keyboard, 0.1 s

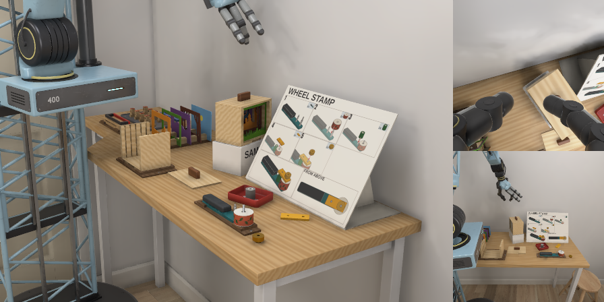R 48 219 1881, 40 92 5, 23 -5 -97, 35, tips 0 -30 176, 30 124 157, 0 28 178, -30 124 157. Base. Camera 609, 0 30 95, 100 0 0

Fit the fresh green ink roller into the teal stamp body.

> x1
